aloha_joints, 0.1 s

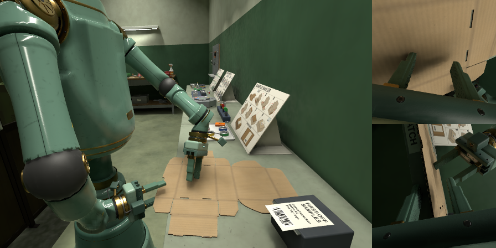R joints 25 30 -121 77 -62 -97 80, 253 -103 6, 84 55 -1, 1 0 100, 40. L joints 46 9 -80 75 86 -76 56, 357 -59 29, -16 -38 -91, -38 -83 41, 56. Torso joints 481. Base. Camera 357 -667 419, -3 95 -31, 100 2 -3
[0.804, 0.164, -1.392, 1.304, 1.507, -1.320, 0.979, 0.51, 0.440, 0.518, -2.110, 1.339, -1.074, -1.692, 1.401, 0.36, 0.481, 0.000, 0.000, 0.000]

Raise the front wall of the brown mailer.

[0.795, 0.161, -1.390, 1.291, 1.518, -1.314, 0.965, 0.51, 0.440, 0.519, -2.110, 1.341, -1.074, -1.692, 1.400, 0.36, 0.481, 0.000, 0.000, 0.000]
